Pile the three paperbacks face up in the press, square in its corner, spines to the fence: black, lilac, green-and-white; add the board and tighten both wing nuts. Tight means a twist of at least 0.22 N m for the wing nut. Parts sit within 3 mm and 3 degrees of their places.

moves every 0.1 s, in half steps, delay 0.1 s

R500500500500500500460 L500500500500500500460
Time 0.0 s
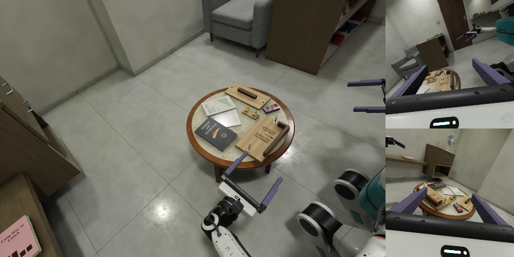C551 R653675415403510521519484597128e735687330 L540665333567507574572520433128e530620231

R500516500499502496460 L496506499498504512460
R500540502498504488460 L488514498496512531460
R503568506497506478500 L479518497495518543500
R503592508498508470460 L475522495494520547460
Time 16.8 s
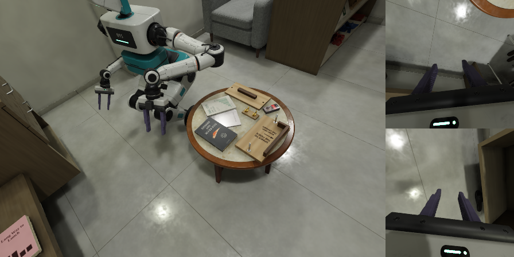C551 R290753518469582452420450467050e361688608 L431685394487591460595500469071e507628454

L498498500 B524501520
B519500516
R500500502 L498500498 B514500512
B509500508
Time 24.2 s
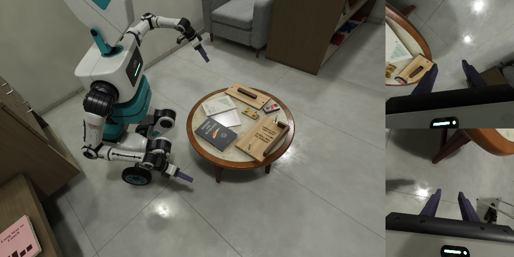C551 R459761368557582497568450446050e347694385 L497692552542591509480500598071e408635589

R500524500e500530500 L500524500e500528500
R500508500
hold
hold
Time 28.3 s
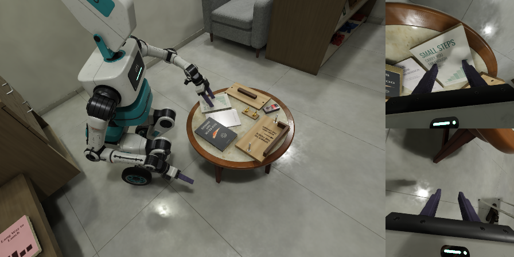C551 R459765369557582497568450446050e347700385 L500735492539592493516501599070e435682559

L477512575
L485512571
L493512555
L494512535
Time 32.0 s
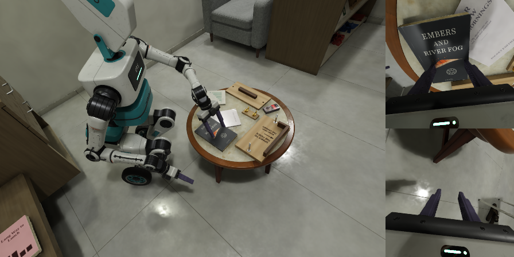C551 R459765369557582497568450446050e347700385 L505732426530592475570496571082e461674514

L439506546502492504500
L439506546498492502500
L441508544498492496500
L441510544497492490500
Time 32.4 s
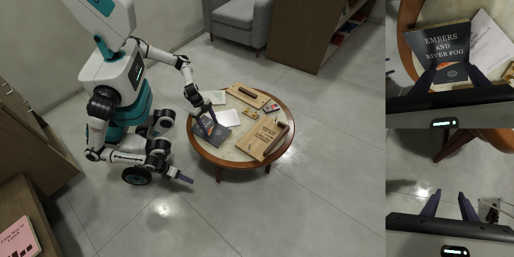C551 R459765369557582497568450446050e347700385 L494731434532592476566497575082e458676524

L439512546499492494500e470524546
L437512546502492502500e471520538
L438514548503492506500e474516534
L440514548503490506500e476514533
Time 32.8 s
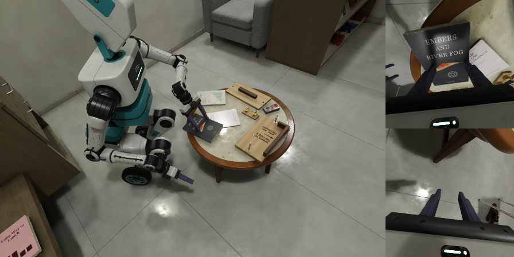C551 R459765368557582497568450446050e347699385 L482732443538589476561495579082e453681533

L438514548503490506500e474514532
L439514546503492506500e472512534
L447514541501492506500
L458512534
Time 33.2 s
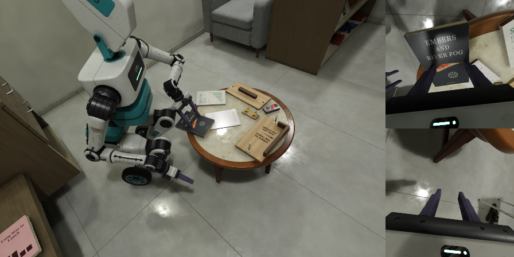C551 R459765368557582497568450446050e347699385 L469733452538590479556496583082e447683541

L474510519502496504500
L489510507
hold
hold
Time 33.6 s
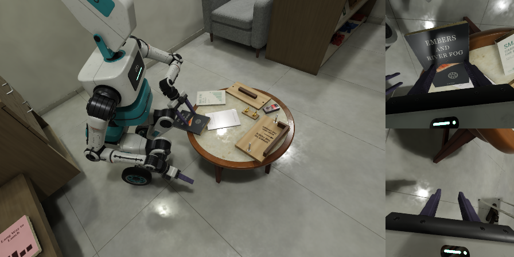C551 R459765369557582497568450446050e347699385 L464733456538590480554496584082e445684544

L495486505502500504500
L495466509501496508481
L498460518499484520500
L496472535496472535500
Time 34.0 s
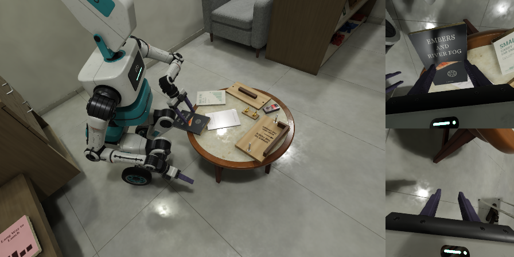C551 R459765369557582497568450446050e347700385 L463729458534592481551499586082e446683544

L493486543495466543500e491494525
L491494543496464545500e485498526
L489496540496462545500
L486494536496462545500
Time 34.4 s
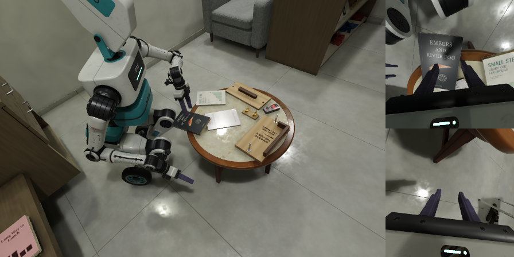C551 R459765369557582497568450446050e347700385 L462726466508598483526514596063e445681548

L484494532496462545500
L481492527498462545500
L475492523498460545500e489492522
L472492518500460544500e491486525
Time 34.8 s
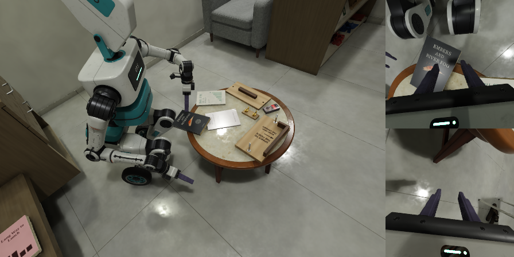C551 R459765369557582497568450446050e347700385 L458724473480596479491520598063e442680553

L472490514500460544500e489490522
L473490512500460544500
L473490510500460544500
L477486507500460546500
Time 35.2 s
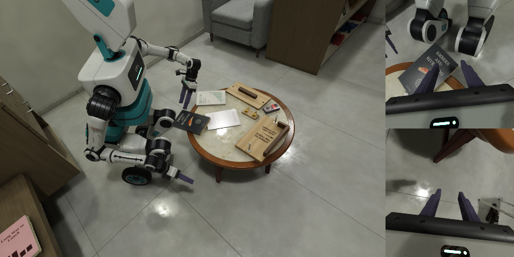C551 R459765369557582497568450446050e347699385 L452722476458585468456511589063e439679558

L480484505502458546500
L482484502502458546500
L484484500502460546500
L488484500502460546500
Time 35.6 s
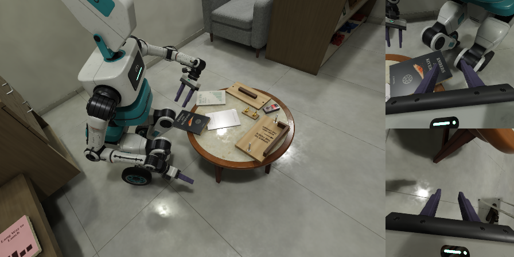C551 R459765369557582497568450446050e347699385 L448718477443567453430490571063e434680561

L492484499502460546500
L496486501502460546500
L498488502502460546500
L502490504502460546500
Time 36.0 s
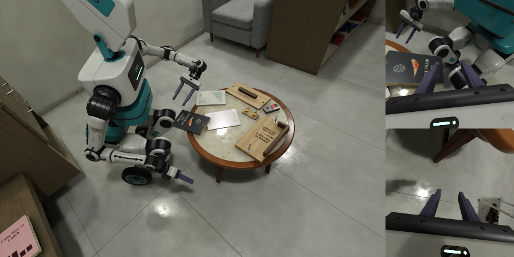C551 R459765369557582497568450446050e347699385 L446715477440547436420462547063e428680565

L508492503502460548500
L511496505500460548500e461508513
L511500507500462546500e455510514
L511504509500462546500
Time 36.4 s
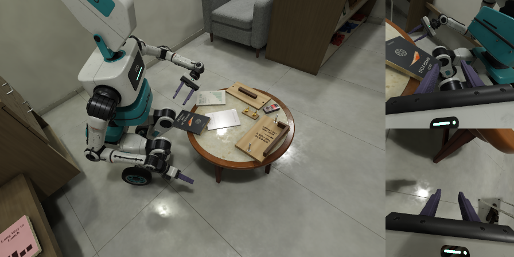C551 R459765369557582497568450446050e347699385 L448714478448527419429433523063e420681569

L513510510498462547500
L512518515498462545500
L510524515498462545500
L510530519496462545500
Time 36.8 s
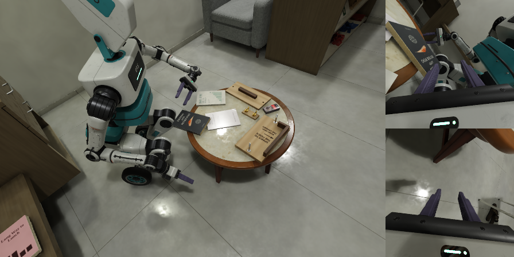C551 R459765369557582497568450446050e347700385 L451716481467511406452412506063e410681572

L511536521496462545500
L511542521495464543500
L508554517497470537500
L506566513498478529500
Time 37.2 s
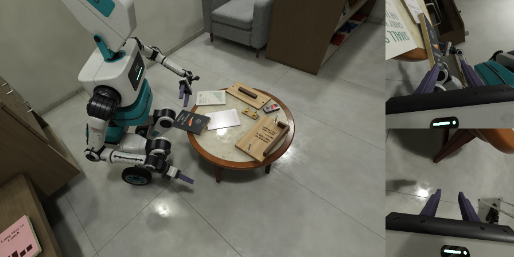C551 R459765369557582497568450446050e347700385 L453725485492501400483401500063e401682574

L503564508498488514500
L500550500
L500526498502500500500
L500508500
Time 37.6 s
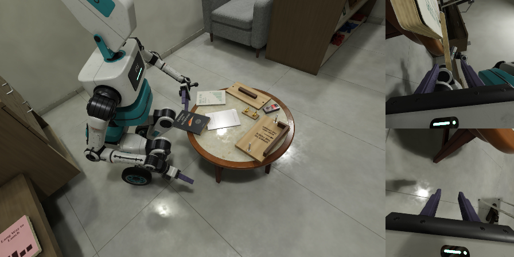C551 R459765368557582497568450446050e347700385 L453737486500499400492400501063e399688569

hold
hold
L499500480
L501500460
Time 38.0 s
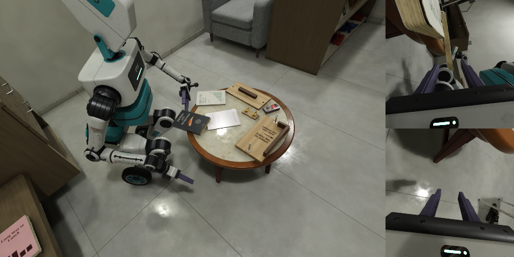C551 R459765369557582497568450446050e347700385 L454737486500500400492400500063e399688569

L501500447
L501500445
L500502454
L500500466
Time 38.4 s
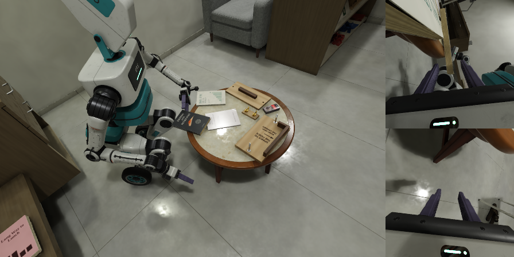C551 R459765369557582497568450446050e347700385 L453737475499500400492400500063e399691566

L502500482
hold
hold
L500500502500500500460
L498500502500500500460
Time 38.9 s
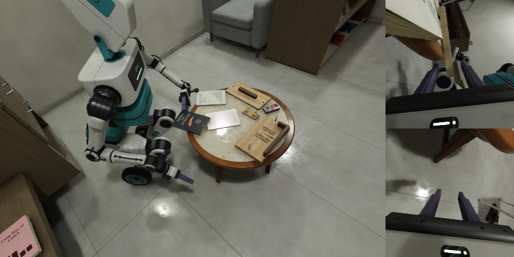C551 R459765369557582497568450446050e347700385 L454737472500500400492400500063e400692564

L500500500500498500460
L500500500500500500460
L500500500500500500469
hold
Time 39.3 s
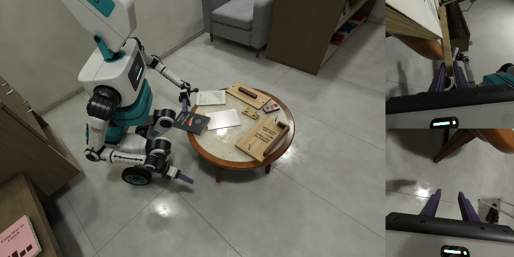C551 R459765369557582497568450446050e347700385 L454737472500500400492400500023e399692564

hold
hold
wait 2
L500476500
L504452498
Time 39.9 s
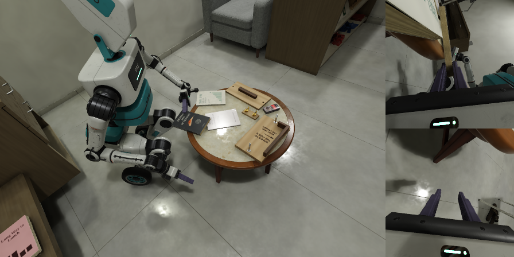C551 R459765369557582497568450446050e347700385 L454737472500500400492400500017e399692564

L520430485498492498500
L541422471498484500500
L557422460500478500500
L567428453500474500500
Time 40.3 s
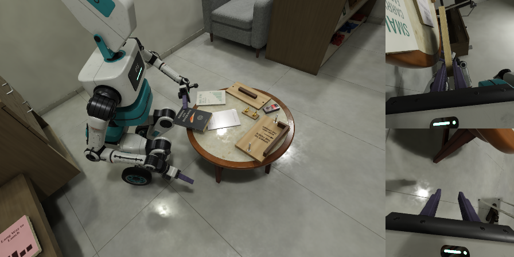C551 R459765369557582497568450446050e347700385 L458725468507502400493400497017e398687570

L572432450500472500500
L574432450502472500500
L574436448502472502500
L576440448502470502500
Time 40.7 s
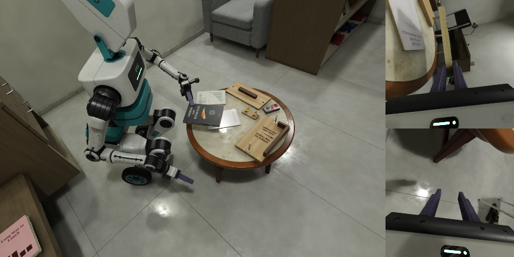C551 R459765369557582497568450446050e347700385 L473710458527506404496400492017e401685571

L580450445502468500500
L581456443502466500500
L581466443504466499500e606488462
L580478445504466499500e591504442
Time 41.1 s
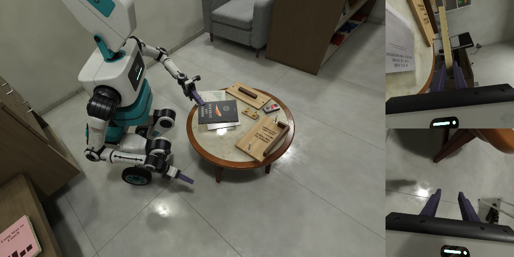C551 R459765369557582497568450446050e347700385 L490700447550510414501401489017e419682569

L574494448506466501500e573522426
L570500451506466499500e556534414
L565514453506466499500e538542404
L563524458504466499500e523546398
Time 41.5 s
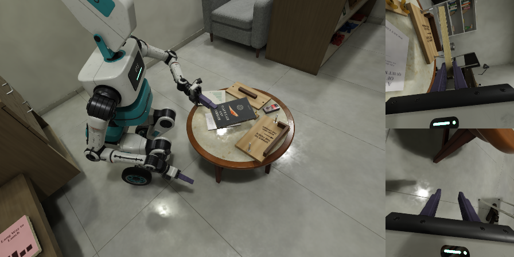C551 R459765369557582497568450446050e347699385 L506698436571515431507401485017e436685554

L558538462504466499500e511546394
L554548465506464499500
L550554467506464501500
L547558470506466501500
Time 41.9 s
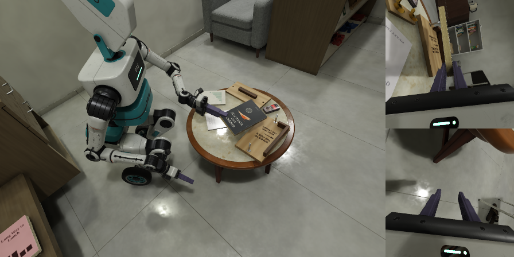C551 R459765369557582497568450446050e347700385 L519706428587519454512402484017e439695531

L539550475506472499500
L528536480504480499500
L515518490502490500500
hold
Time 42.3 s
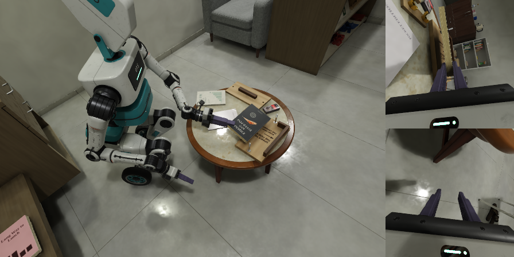C551 R459765369557582497568450446050e347699385 L528717422594522475518403483017e437698510

L500498498
hold
L502498498
L514504486501500496500
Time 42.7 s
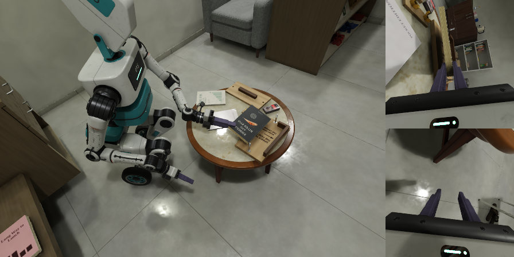C551 R459765369557582497568450446050e347699385 L528718422594522476519403483017e437698508

L527512472501500494500
L532516466501500494500
L530516466501502496500
L519518477
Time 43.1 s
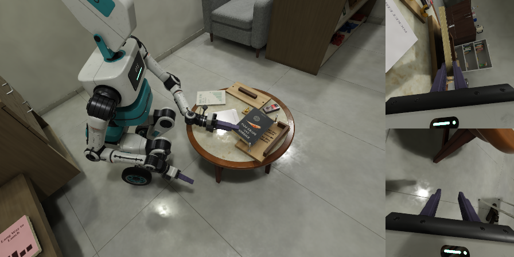C551 R459765368557582497568450446050e347699385 L533720417595520476516403483017e439696501

L509518491502500498540
L504510498502500498540
L500502500500500498540
L500498500500500498540
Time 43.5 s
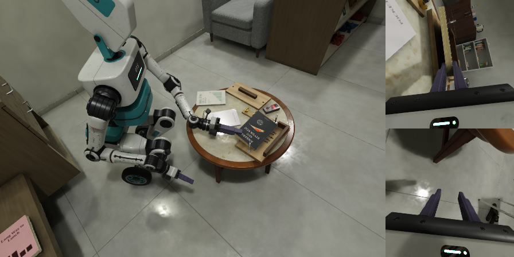C551 R459765369557582497568450446050e347699385 L536724414595520476516403482017e440694496

L500498500500500498540
L500500500500500500540
L498500500500500500534
hold
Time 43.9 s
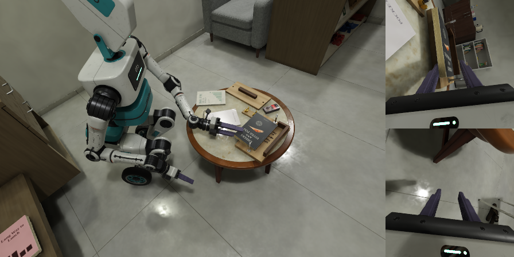C551 R459765369557582497568450446050e347699385 L536724414595519475515403483058e440694496

hold
hold
L500500500
hold
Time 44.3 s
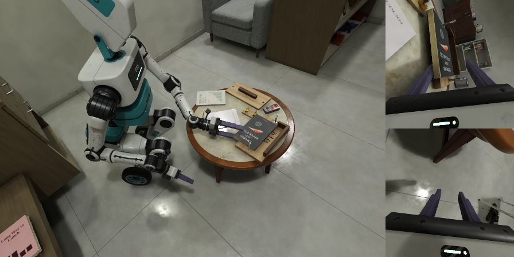C551 R459765369557582497568450446050e347699385 L536724414595519475515403483091e440694496

hold
L498500502
L495500505500500502500
L484502516
L473502528
L472502530
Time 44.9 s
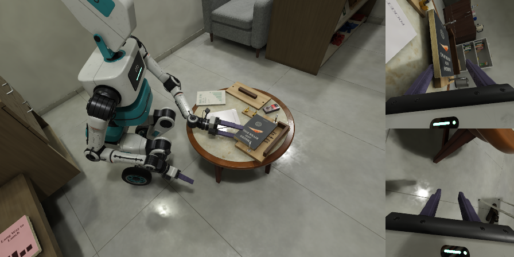C551 R459765369557582497568450446050e347699385 L534724415595520475516403482091e439696498

L479498525
L499492522
L519486524
L534480530e521488525
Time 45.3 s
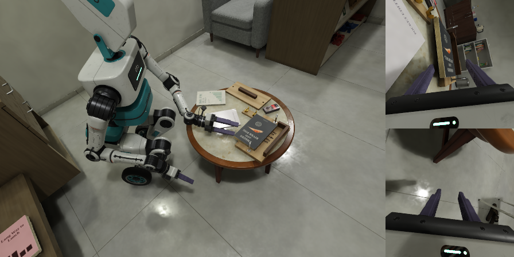C551 R459765369557582497568450446050e347699385 L530723421595520475516403482091e437698506

L537478534
L532480532
L525484521
L528490500
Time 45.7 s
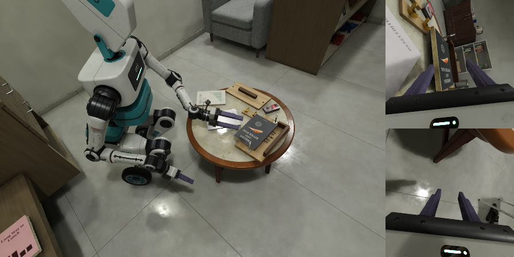C551 R459765369557582497568450446050e347700385 L537719428595520475516403482091e441696511

L534496484
L537500473
L537500475
L539500487
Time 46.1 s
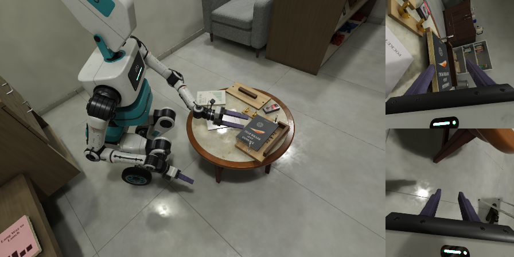C551 R459765369557582497568450446050e347700385 L544718425595520476516403482091e444693507

L539500503
L532500512
L526500513
L521500505
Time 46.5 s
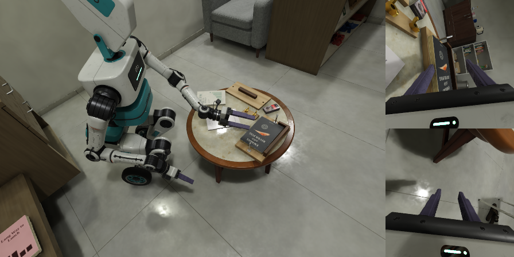C551 R459765369557582497568450446050e347700385 L552718425595520475516403482091e447690503

L514500498
L499494504
L488490514
L487494512
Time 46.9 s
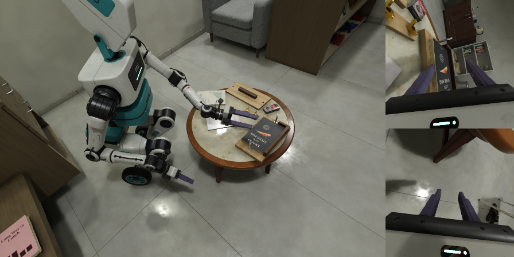C551 R459765369557582497568450446050e347700385 L554717426595520475516403482091e448689503

L494498503
hold
hold
L496482501504504501479
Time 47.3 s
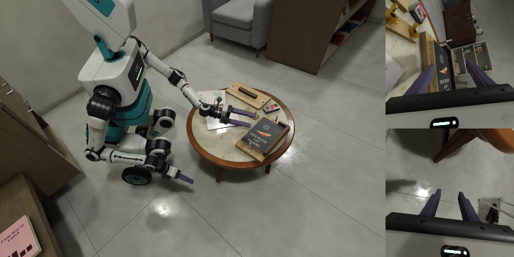C551 R459765369557582497568450446050e347700385 L553716427595520476516403482091e447690505

L492468499512510502500
L484478500527522505500e527476553
L474500499541534509500e537460568
L466512502548540510500e543446571
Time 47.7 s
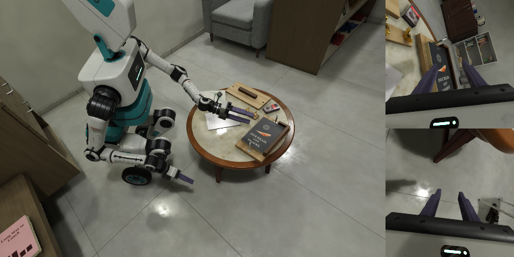C551 R459765369557582497568450446050e347700385 L550712427591527468516407467070e450688511

L463514507550542510500e545436565
L461518513550542510500
L458518518550542512500
L457518524550540512500
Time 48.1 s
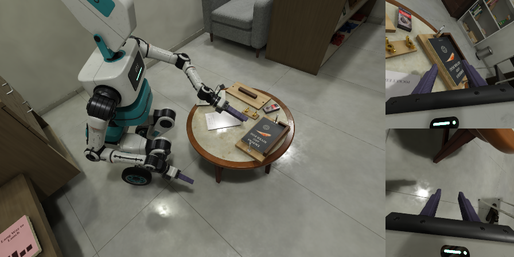C551 R459765369557582497568450446050e347700385 L542716429577547456506427432070e459675526

L455516530550540510500
L454518536550542512500
L453516542550542512500
L454514548550540512500
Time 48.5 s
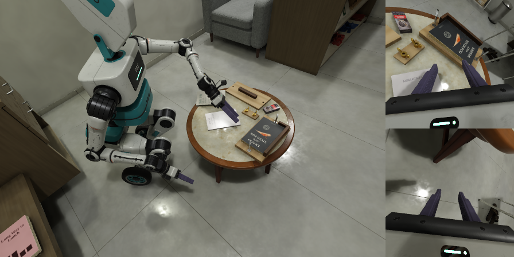C551 R459765369557582497568450446050e347700385 L532719436559569457485457411070e466656533

L452512551550540512500
L453508556550540510500
L457510556548538510500
L469520542536528510500
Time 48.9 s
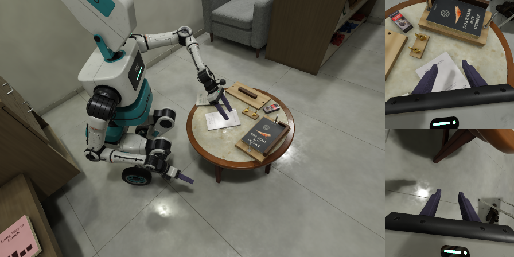C551 R459765369557582497568450446050e347700385 L522722448543586471460489409070e469640534

L481528525521518505500
L491522511510508503500
hold
L500500500
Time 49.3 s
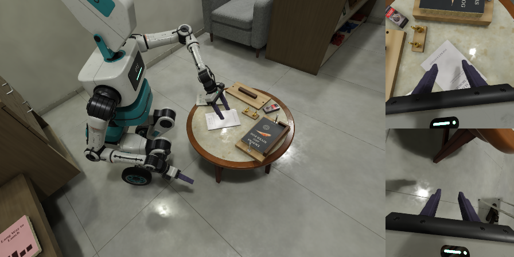C551 R459765369557582497568450446050e347700385 L518726452536591479450500414070e470637533

hold
L500502500
L500520500
L500540500
L500542500
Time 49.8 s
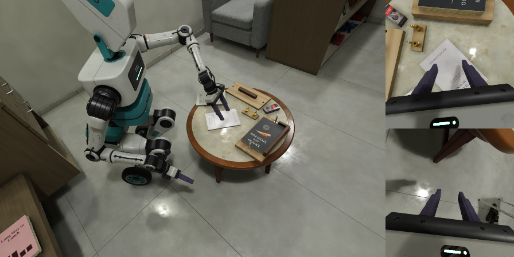C551 R459765369557582497568450446050e347700385 L518729453536591479450500413070e470638532

L498534500
L494528501
L486522502
L465512507
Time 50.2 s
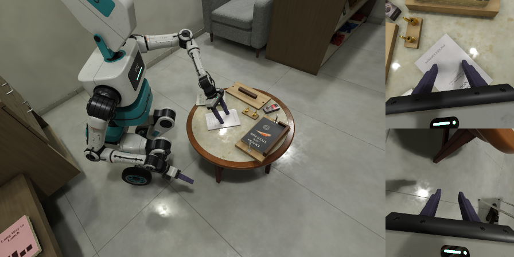C551 R459765369557582497568450446050e347700385 L517736453537591479450500413070e469643531

L439510514502500504500
L428510517
L424510518503500508500
L422510518
